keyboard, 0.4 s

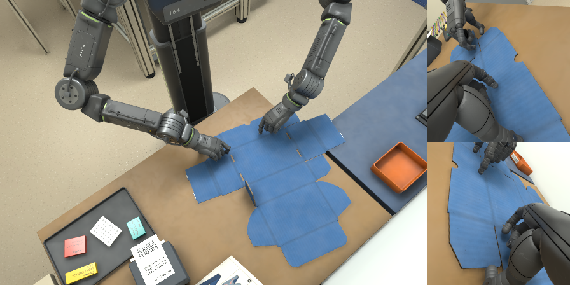R -50 934 464, 15 99 -3, 97 -15 -17, 31, tips 11 8 91, 13 68 91, 5 37 63, -8 34 56, -18 32 50. L 137 925 553, 0 100 -1, 89 1 46, 51, tips 12 5 104, 13 -81 105, 5 -37 63, -9 -34 56, -18 -33 50. Base. Camera 938, -5 88 47, 100 6 0

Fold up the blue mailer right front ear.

R> d5 r19 w2 k1 l3 x15 thumb 2 3 0 L> x4 thumb 0 -1 0
